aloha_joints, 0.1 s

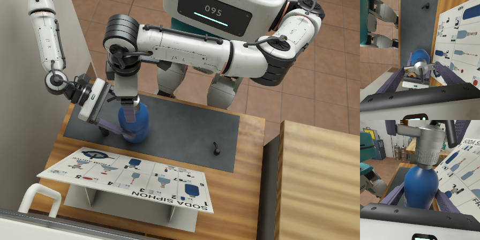R joints 75 60 -96 95 -24 54 -97, 433 -105 106, -8 92 -37, 100 9 0, 92. L joints 113 -11 -90 61 112 -97 8, 432 -115 250, 0 0 -100, 91 42 0, 106. Torso joints 306. Base. Camera 719 73 931, -38 -6 -92, -37 92 10
[1.975, -0.187, -1.579, 1.065, 1.959, -1.686, 0.131, 0.83, 1.309, 1.044, -1.683, 1.659, -0.413, 0.943, -1.700, 0.72, 0.306, 0.000, 0.000, 0.000]

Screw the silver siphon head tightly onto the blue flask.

[1.958, -0.183, -1.555, 1.070, 1.933, -1.700, -0.286, 0.75, 1.313, 1.044, -1.684, 1.660, -0.415, 0.944, -1.694, 0.68, 0.306, 0.000, 0.000, 0.000]
